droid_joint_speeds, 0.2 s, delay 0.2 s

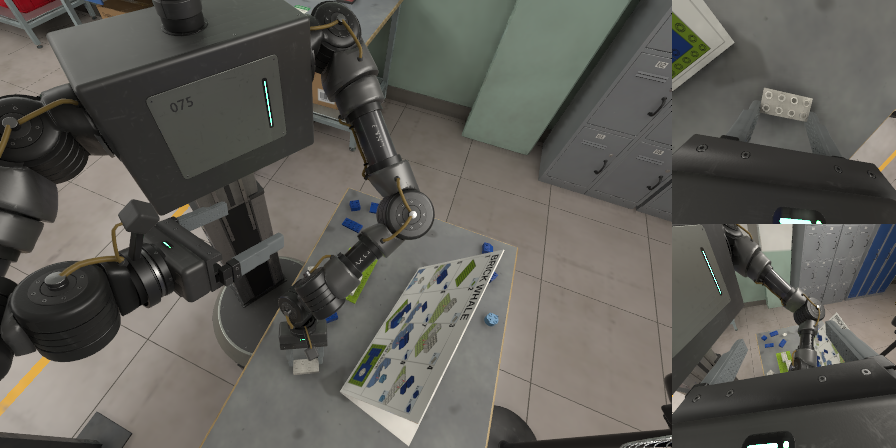R joints 60 46 -31 140 -55 25 -99, 338 -80 1328, -19 93 -31, 94 26 22, 110. L joints 57 -1 -107 84 -50 -47 -51, 421 -64 821, 32 -20 -93, -53 -85 0, 62. Torso joints 892. Base. Camera 620 -146 1715, -45 36 -82, 60 80 3

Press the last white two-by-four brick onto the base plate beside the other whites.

[-0.02, 0.00, 0.00, 0.00, 0.00, -0.01, -0.02, 0.00, 0.06, 0.02, 0.13, 0.23, -0.40, -0.14, 0.48, 0.52, 0.007, 0.000, 0.000, 0.00]
